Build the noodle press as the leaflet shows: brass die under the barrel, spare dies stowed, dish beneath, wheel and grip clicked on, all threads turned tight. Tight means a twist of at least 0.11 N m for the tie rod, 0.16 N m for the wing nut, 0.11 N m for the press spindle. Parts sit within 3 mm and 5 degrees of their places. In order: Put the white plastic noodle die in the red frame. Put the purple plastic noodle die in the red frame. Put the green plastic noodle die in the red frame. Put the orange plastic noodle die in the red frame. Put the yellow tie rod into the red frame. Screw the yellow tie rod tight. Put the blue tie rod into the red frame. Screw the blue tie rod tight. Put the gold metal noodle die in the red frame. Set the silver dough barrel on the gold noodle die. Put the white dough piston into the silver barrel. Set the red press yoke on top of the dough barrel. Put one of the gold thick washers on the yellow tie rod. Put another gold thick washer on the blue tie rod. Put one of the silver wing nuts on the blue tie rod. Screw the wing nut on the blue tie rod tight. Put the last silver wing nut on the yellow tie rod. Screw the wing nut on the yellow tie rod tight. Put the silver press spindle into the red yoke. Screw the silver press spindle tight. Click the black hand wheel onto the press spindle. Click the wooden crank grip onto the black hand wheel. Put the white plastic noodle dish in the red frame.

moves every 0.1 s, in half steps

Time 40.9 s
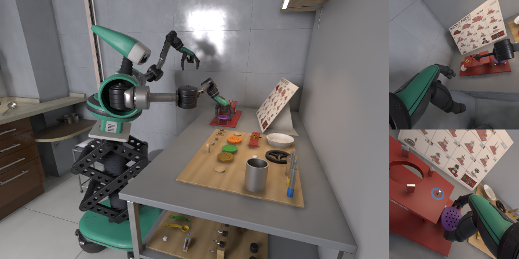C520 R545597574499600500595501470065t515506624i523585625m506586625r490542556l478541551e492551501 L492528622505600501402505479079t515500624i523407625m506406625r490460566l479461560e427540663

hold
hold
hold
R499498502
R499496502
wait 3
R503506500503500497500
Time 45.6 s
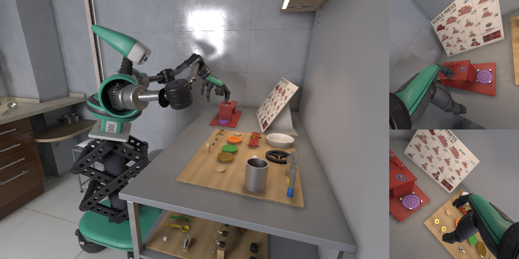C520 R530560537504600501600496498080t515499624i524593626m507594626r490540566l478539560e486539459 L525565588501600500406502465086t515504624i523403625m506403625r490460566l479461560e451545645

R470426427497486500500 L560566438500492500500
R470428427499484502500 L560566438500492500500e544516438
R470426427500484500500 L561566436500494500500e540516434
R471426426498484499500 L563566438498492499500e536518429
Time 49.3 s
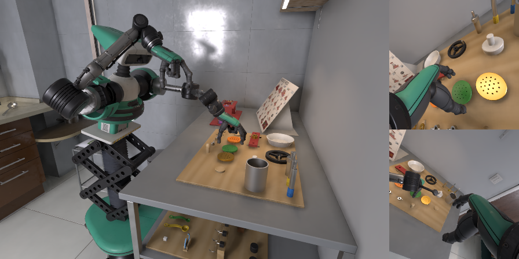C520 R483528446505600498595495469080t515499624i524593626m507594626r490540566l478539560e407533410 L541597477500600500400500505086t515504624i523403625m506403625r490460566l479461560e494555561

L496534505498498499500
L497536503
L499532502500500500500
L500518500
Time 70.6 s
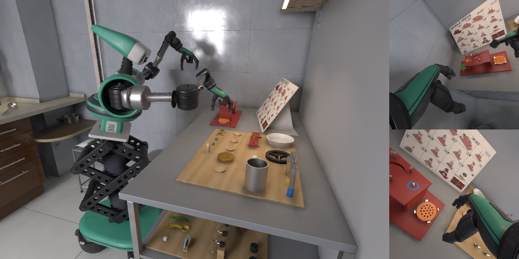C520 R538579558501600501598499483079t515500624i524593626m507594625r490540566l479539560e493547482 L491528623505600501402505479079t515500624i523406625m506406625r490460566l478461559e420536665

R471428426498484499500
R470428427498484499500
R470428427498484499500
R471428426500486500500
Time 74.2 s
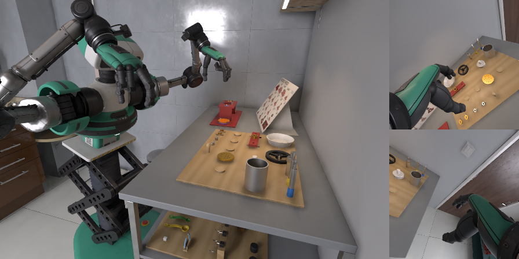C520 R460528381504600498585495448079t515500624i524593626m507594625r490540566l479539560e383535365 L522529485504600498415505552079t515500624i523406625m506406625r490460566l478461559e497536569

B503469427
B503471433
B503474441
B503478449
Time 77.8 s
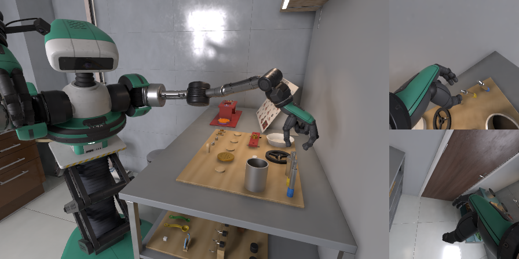C520 R418528351503600496568495427079t515500624i524593626m507594625r490540566l479539560e335535356 L583570411500600500405500530034t515477624i523428625m506429625r490460566l479460559e505544480

hold
L497512500
L496528499
L496540499
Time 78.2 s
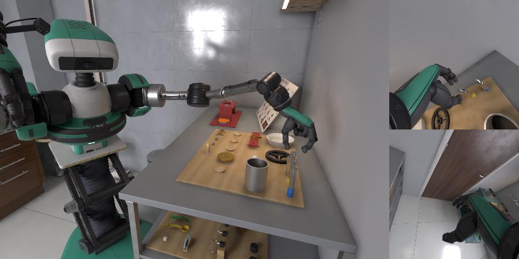C520 R418528351503600496568495427079t515500624i524593626m507594625r490540566l479539560e335535357 L582574411500600500405500530034t515477624i523428625m506429625r490460566l479460559e505545481

L498540499e504514514
L500542500
L500540500
L500540500
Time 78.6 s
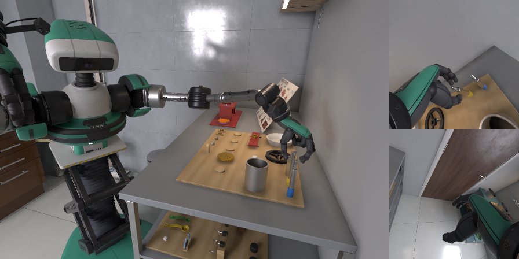C520 R418528351503600496568495427079t515500624i524593626m507594625r490540566l479539560e335535356 L582582410500600500405500530034t515477624i523428625m506429625r490460566l479460559e506549484

L500534500
L499522502
hold
hold
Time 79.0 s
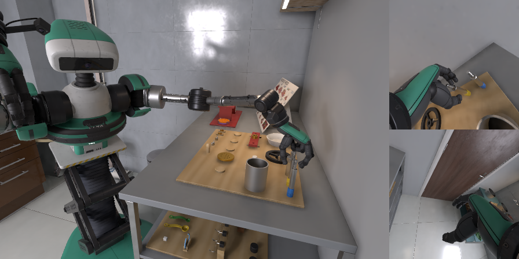C520 R418528351503600496568495427079t515500624i524593626m507594625r490540566l479539560e335535356 L582586411500600500405500530034t515477624i523428625m506429625r490460566l479460559e506551485

Lt500498500i500502500m500503500
Lt500492500i500508500m500508500
Lt500489500i500511500m500512500
Lt500489500i500511500m500510500
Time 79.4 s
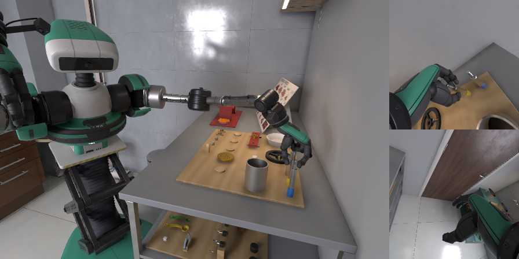C520 R418528351503600496568495427079t515500624i524593626m507594625r490540566l479539560e335535356 L582586411500600500405500530016t515469624i524438625m506439625r490460566l479460559e506551485

Lt500496499i500502499m500502499
Lt499500500i500501500m500502500
Lt500497499i500503499m500503499
Lt501490497i499507499m500506498r500500498l500500498
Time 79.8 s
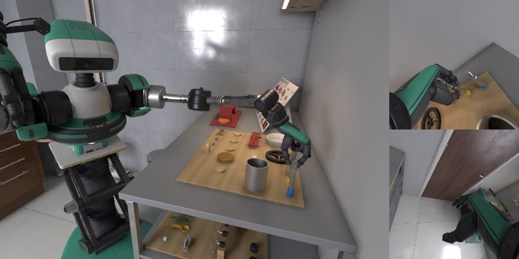C520 R418528351503600496568495427079t515500624i524593626m507594625r490540566l479539560e335535356 L582586410500600500405500530010t515466624i524441625m506442625r490460566l479460559e506551485

Lt501485495i499507498m500506497r500500497
Lr500500497l500500497
L500498500i499507498m500506498r500500497
Lr500500497l501499498
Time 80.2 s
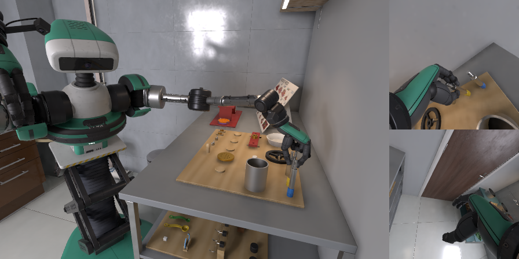C520 R418528351503600496568495427079t515500624i524593626m507594625r490540566l479539560e335535356 L582586410500600500405500530008t515465624i524441625m506442625r490460562l479460556e506551485

Lm500507497r500500497l501499498
Lt502486496r500500497l500499498
Lt502486495i498507497l500500498
L500496500t502485495r500499497l500500498
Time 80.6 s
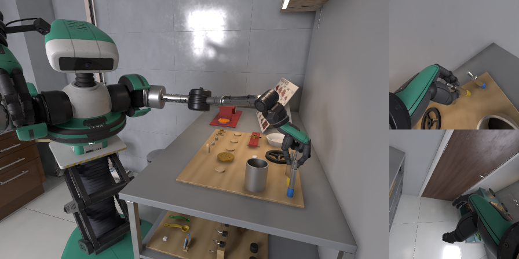C520 R418528351503600496568495427079t515500624i524593626m507594625r490540566l479539560e335535356 L582586410500600500405500530008t515465624i524442625m506443625r490460559l479459553e506551485

L499480502l500499498
L499462502
L499446502i499508497r499499499l500499499
L497436500
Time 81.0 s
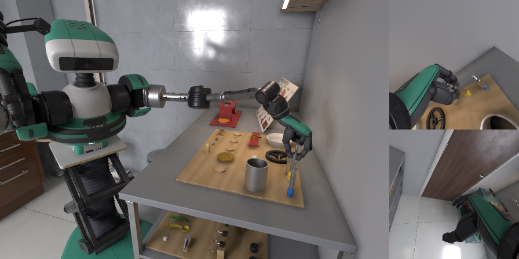C520 R418528351503600496568495427079t515500624i524593626m507594625r490540566l479539560e335535356 L582578411500600500405500530008t515465624i524442625m506443625r490458557l478458551e506548484

L492422501
L479414500500496500500r500498499
L448426506500490500500
L417450509500484500500e508492546
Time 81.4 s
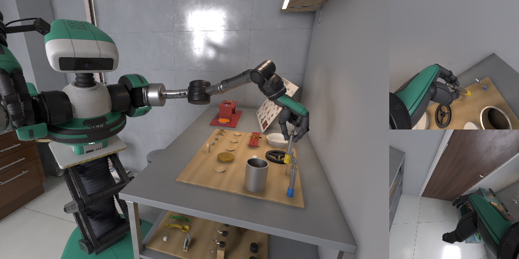C520 R418528351503600496568495427079t515500624i524593626m507594625r490540566l479539560e335535356 L575563411501600500403501526008t515465624i524442625m506443625r490457556l478458551e506543484

L400470513500480500500e510498550
L393478512499478502500e507498542
L392482511500478503500
L393480509500478503500
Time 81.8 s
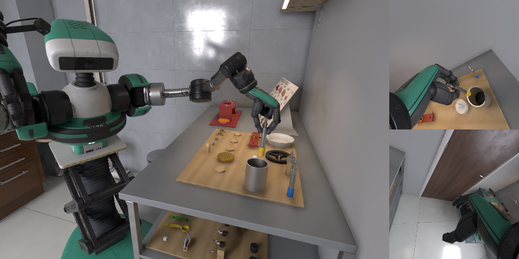C520 R418528351503600496568495427079t515500624i524593626m507594625r490540566l479539560e335535356 L553558413501600499401501511008t515465624i524442625m506443625r490457556l478458551e508543493

L393480509500478503500
L392480511502478501500e498484499
L392480511503480503500e496466499
L396480509502480504500e492444504
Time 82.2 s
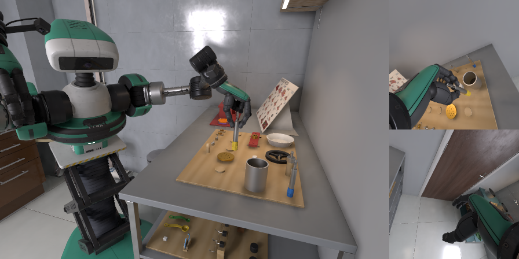C520 R418528351503600496568495427079t515500624i524593626m507594625r490540566l479539560e335535357 L531554415501600499400501496008t515465624i524442625m506443625r490457556l478458551e507540494

L410484508500482503500e489434504
Re500504497 L428488508500486503500e485434506
L459494505500492503500e489456504
L485496503500496503500e494480500
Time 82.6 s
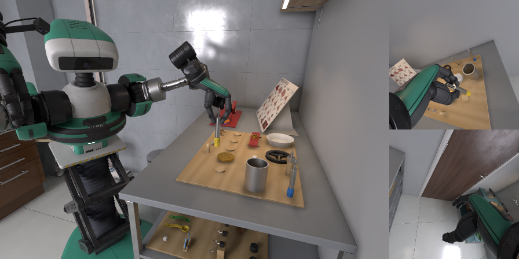C520 R417528351503600496568495427079t515500624i524593626m507594625r490540566l479539560e335535357 L519552416501600499401501487008t515465624i524442625m506443625r490457556l478458551e505528495

hold
hold
hold
hold
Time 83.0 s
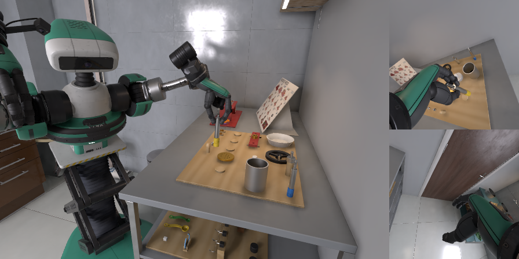C520 R418528351503600496568495427079t515500624i524593626m507594625r490540566l479539560e335535357 L519552417500600499401500487008t515465624i524442625m506443625r490457556l478458551e505527495

B499502503
B497510511
B495521524
B492532537
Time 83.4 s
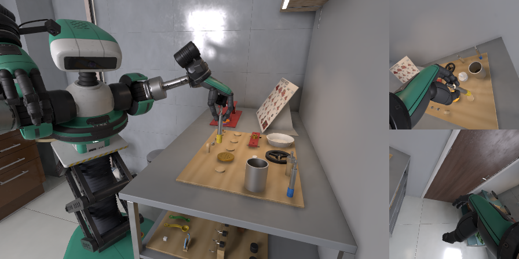C520 R426529356504600497571495430079t515500624i524593626m507594625r490540566l479539560e341535359 L524552427500600500402500482008t515465624i524442625m506443625r490457556l478458551e506527503

B488541547
B485548555
B484552560
B484553562
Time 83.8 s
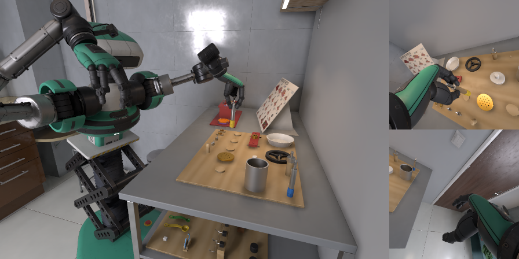C520 R455528385504600497581495442079t515500624i524593626m507594625r490540566l479539560e369535371 L541552470500600499406500467008t515465624i524442625m506443625r490457556l478458551e511527539

B484552560
B486548556
B488542549
B491533539
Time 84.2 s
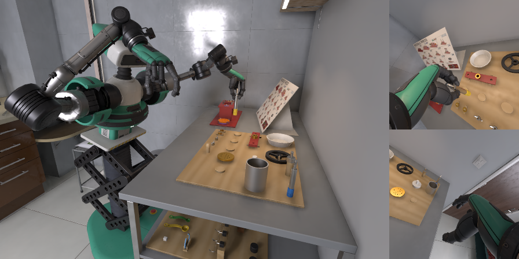C520 R478528415504600497589495455079t515500624i524593626m507594625r490540566l479539560e396535389 L550552512500600499412499453008t515465624i524442625m506443625r490457556l478458551e509527577

B493523526
B497512513
B500509510
B503517520
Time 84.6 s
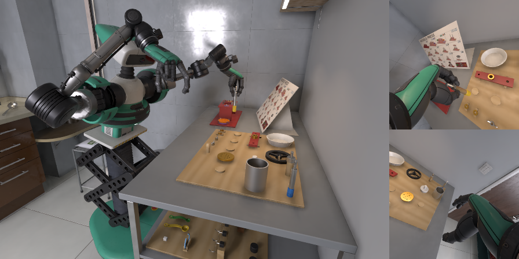C520 R484528423505600498591495459079t515500624i524593626m507594625r490540566l479539560e405535396 L551552523501600499414500449008t515465624i524442625m506443625r490457556l478458551e508527590

B504532535
B505545549
B505555560
B505561567
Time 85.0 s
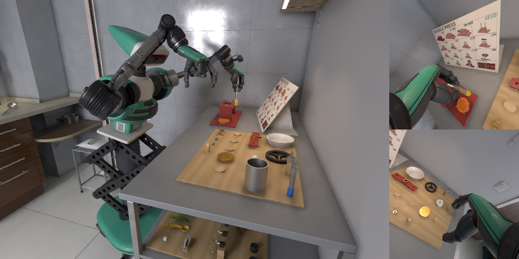C520 R509528455505600499596495474079t515500624i524593626m507594625r490540566l479539560e430535412 L560552564500600499423500436008t515465624i524442625m506443625r490457556l478458551e507527618

B505562569
Lt503485495 B505559566
B504553559
B504544548
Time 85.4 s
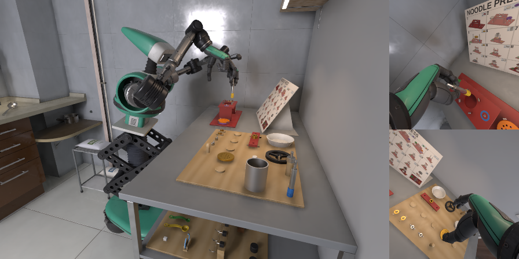C520 R530528497505600499599495491079t515500624i524593626m507594625r490540566l479539560e462535441 L561552613500600499435499424008t516465624i524442625m506443625r490457556l478458551e499527658

B503530534
B502515517
L497494487503500500500
hold
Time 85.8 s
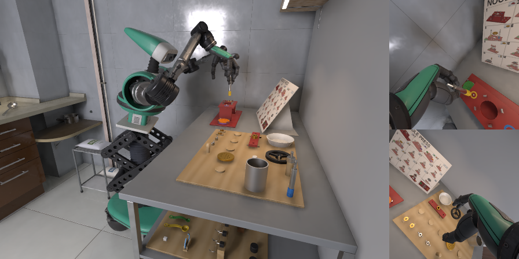C520 R534528506505600500600495495079t515500624i524593626m507594625r490540566l479539560e471535453 L559552625501600499439500421008t516465624i524442625m506443625r490457556l478458551e494527671

L500498494
hold
hold
hold
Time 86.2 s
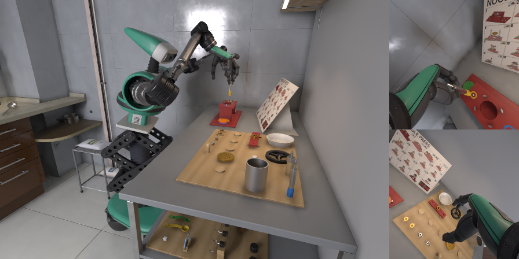C520 R534528507505600500600495496079t515500624i524593626m507594625r490540566l479539560e471535453 L560552625501600499439500421008t516465624i524442625m506443625r490457556l478458551e494527671

hold
hold
hold
hold
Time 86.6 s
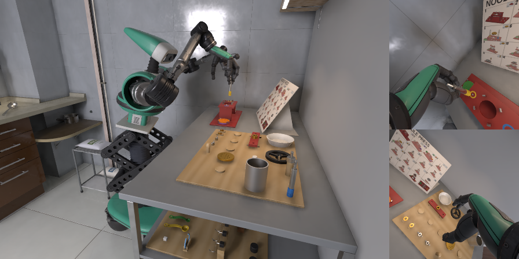C520 R534528506505600500600495495079t515500624i524593626m507594625r490540566l479539560e471535452 L560552624501600500439500421008t516465624i524442625m506443625r490457556l478458551e494527670

L503514497e498494499
L505526494e497494500
L505520494e498494499
hold
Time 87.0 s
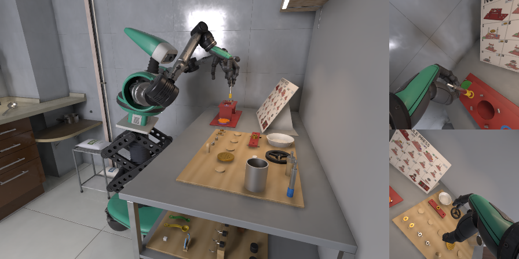C520 R534528506505600500600495495079t515500624i524593626m507594625r490540566l479539560e471535452 L561556623500600500439500421008t516465624i524442625m506443625r490457556l478458551e494527670

hold
hold
L496504499503502500500
L494510498506502500500e497494500
